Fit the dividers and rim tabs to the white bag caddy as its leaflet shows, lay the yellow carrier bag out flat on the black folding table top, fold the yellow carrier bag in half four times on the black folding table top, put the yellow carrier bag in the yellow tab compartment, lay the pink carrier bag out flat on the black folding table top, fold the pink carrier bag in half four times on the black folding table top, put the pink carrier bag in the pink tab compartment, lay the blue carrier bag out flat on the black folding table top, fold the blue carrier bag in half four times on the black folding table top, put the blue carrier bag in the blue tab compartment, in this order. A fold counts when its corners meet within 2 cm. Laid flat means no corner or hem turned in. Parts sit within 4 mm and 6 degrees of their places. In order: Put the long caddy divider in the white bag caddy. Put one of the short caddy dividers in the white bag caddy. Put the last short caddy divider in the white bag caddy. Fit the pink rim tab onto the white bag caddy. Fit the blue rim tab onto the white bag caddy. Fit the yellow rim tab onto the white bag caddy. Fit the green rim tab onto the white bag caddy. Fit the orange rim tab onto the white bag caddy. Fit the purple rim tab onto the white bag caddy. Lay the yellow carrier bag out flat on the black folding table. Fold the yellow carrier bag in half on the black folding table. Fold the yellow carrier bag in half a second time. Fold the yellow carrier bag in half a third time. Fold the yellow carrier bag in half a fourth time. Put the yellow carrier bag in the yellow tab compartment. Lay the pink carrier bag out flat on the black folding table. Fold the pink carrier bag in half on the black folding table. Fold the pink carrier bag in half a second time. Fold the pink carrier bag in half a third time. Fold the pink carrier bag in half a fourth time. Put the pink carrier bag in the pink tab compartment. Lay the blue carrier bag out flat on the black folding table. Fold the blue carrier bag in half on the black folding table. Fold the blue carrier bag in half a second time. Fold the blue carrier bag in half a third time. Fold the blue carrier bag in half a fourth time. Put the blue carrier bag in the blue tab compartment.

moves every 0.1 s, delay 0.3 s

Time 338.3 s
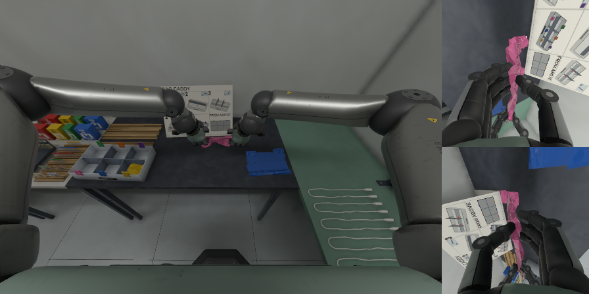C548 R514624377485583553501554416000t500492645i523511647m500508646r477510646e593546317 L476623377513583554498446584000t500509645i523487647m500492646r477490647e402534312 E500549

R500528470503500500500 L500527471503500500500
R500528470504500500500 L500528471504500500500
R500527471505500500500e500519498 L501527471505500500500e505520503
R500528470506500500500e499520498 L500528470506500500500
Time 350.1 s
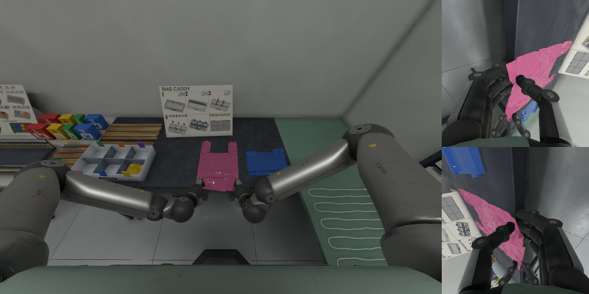C548 R515663332482572567503568427000t500491644i523512646m500508646r477510646e591568317 L477663332516572568500432573000t500509644i523488647m500492646r477490647e387583296 E500549

R500489499496496501500e519496491 L500489498496505499500e492507486
R500488499496496501500e517494492 L499489498496504499500e496502493
R500486500494497501500 L500487499495503499500m500501500
R500485500493497501500 L500486500493503500500
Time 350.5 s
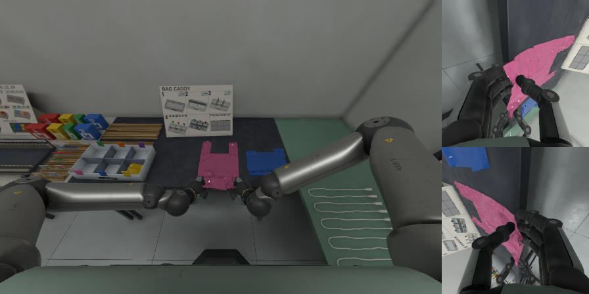C548 R515658331476576561506564423000t500491644i523512646m500508646r477510646e596562316 L477658331522576562504436577000t500509644i523488647m500493646r477490647e380588286 E500549

R500483500492498501500 L499484500492502500500
R500482500492498500500 L499483500491502500500
R501482500492498500500 L500482500491502500500
R501482500492499500500 L500482500492501501500
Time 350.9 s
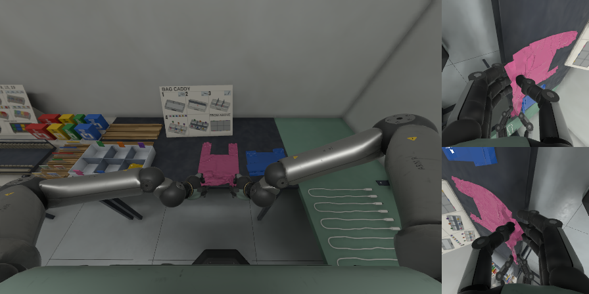C548 R515653331472581552509556418000t500491644i523512646m500508646r477510646e601558314 L477653331526580554506443582000t500509644i523488647m500492646r477490647e380587286 E500549

R501482500493500499500 L501482500493501501500
R500483500493500499500 L501484500493500501500e510481517
R499485500494501499500 L501485500493498502500e511478520
R499486501495503498500 L501485501494497503500e513478520
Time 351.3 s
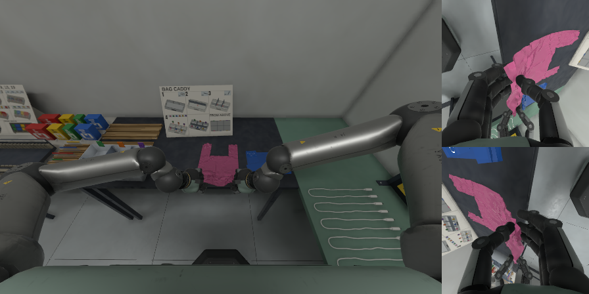C548 R515645332472586542511546412000t500491644i523512646m500508646r477510646e603550313 L477645331527586543508453588000t500509644i523488647m500492646r477490647e383582293 E500549

R499486502495503497500 L501485501495497503500e513480517
R499486502495503497500 L500486502495497503500e513480515
R499487502495504497500 L500487502495496503500e512480514
R500488502495504497500 L501488502495496503500e511484512
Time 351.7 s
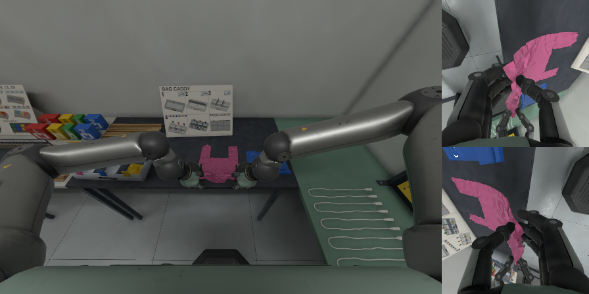C548 R515639332474590535510539408000t500491644i523512646m500508646r477510646e601542314 L477639331525590536507461592000t500509644i523488647m500492646r477490647e387573300 E500549

R500492501 L501492501e507489507
R500497499
hold
hold
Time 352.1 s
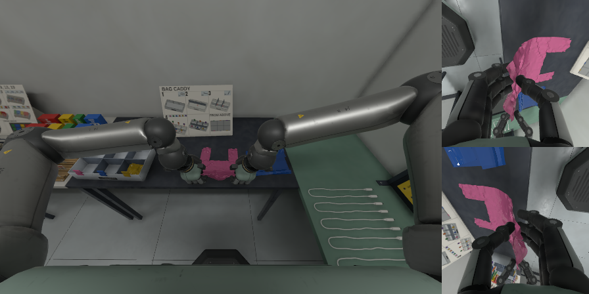C548 R515633333480594529507531405000t500491644i523512646m500508646r477510646e596536315 L477633332519594530503469595000t500509644i523488647m500492646r477490647e392564306 E500549

hold
hold
hold
hold
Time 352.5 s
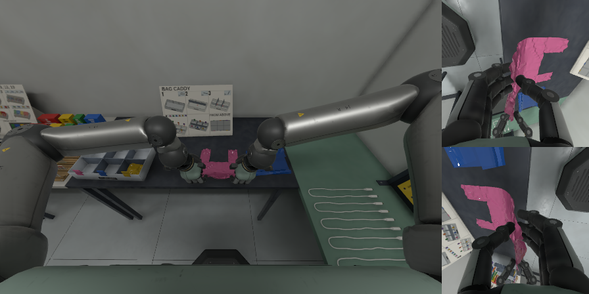C548 R515633333480594529507531405000t500491644i523512646m500508646r477510646e596535315 L477633332518594530503469595000t500509644i523488647m500492646r477490647e392563307 E500549

hold
hold
hold
hold
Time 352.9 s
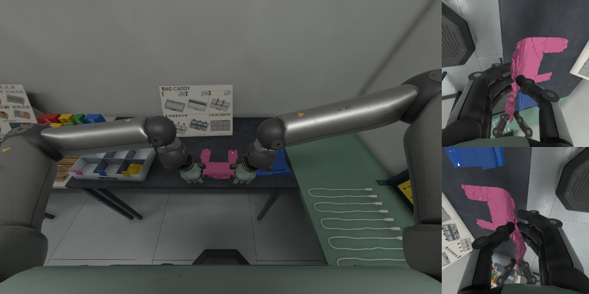C548 R515633333480594529507531405000t500491644i523512646m500508646r477510646e596535315 L477633332518594530503469595000t500509644i523488647m500492646r477490647e392563307 E500549

hold
hold
hold
hold
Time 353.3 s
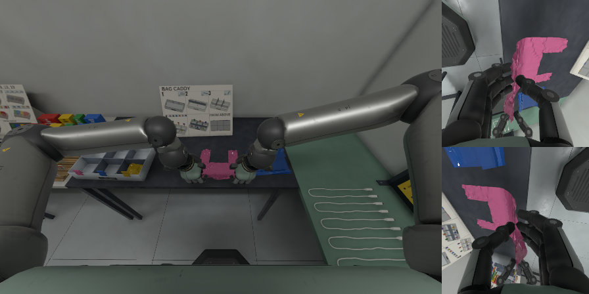C548 R515633333480594529507531405000t500491644i523512646m500508646r477510646e596535315 L477633332518594530503469595000t500509644i523488647m500492646r477490647e392563307 E500549

hold
hold
hold
hold
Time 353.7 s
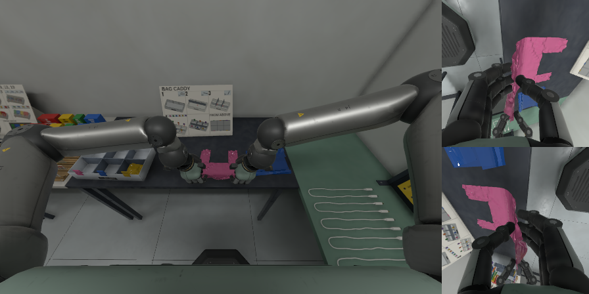C548 R515633333480594529507531405000t500491644i523512646m500508646r477510646e596535315 L477633332518594530503469595000t500509644i523488647m500492646r477490647e392563307 E500549

hold
hold
hold
hold
